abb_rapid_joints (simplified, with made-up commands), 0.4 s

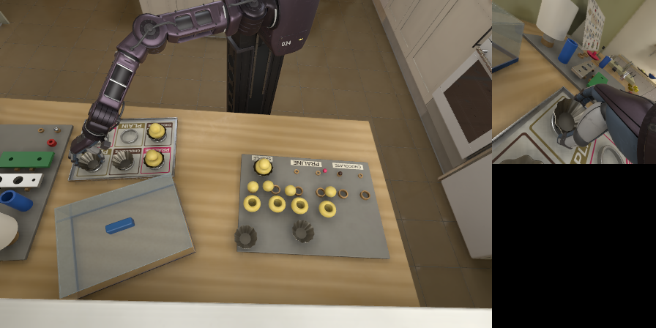R joints 67 97 -107 53 -106 36 -97, 192 -788 29, 12 -8 -99, -21 -98 5, 53, tips 12 8 105, 20 75 105, 5 71 105, -9 35 48, -18 34 44. Torso joints 646. Base. Camera 754 -566 770, -40 28 -87, 46 89 7
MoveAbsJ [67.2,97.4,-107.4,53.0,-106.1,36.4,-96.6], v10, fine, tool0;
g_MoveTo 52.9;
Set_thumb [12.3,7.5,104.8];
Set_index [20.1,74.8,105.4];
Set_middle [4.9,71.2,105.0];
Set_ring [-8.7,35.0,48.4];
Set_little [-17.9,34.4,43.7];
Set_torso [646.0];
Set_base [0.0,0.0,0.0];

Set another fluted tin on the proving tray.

MoveAbsJ [66.8,96.7,-108.0,52.8,-106.0,35.9,-95.7], v10, fine, tool0;
g_MoveTo 37.9;
Set_thumb [12.5,13.2,104.8];
Set_index [19.1,71.5,105.7];
Set_middle [5.1,68.4,105.3];
Set_ring [-8.8,35.2,48.3];
Set_little [-17.6,34.4,43.6];
Set_base [0.1,0.2,0.0];
